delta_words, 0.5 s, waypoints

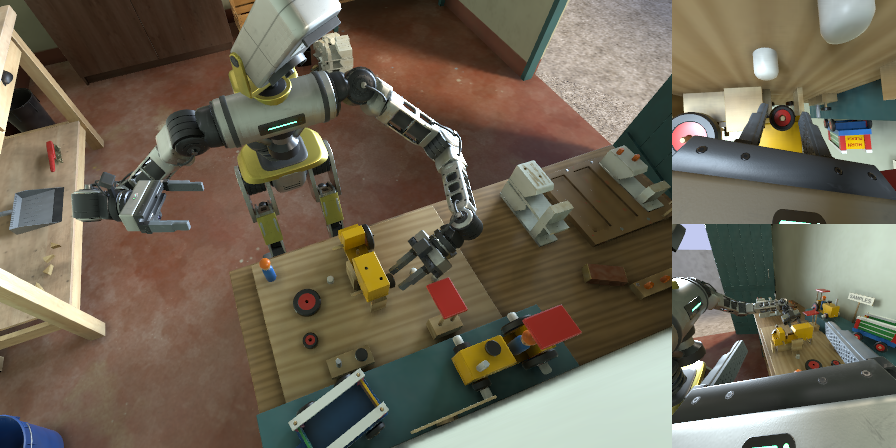R -335 610 445, 100 7 2, 4 -21 -98, 110. L 121 848 375, -76 50 -42, 32 -28 -91, 44. Base. Camera 918, -4 84 54, 100 5 0

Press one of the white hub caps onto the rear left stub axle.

R right 0 L right 26 up 9 away 17 tipnear 20 cw 11 tipright 28 close 1 B500500500
